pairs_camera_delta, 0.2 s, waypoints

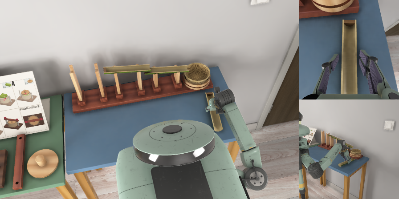R 338 49 1596, 1 23 97, 100 -9 1, 59. Base. Camera 1341, -5 -61 -79

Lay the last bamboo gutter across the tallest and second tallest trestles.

position x=+1 y=+4 z=+5 rotation rx=-0.2 ry=+0.0 rz=+0.6 | base forward=+0 left=+0 turn_left=+0.0
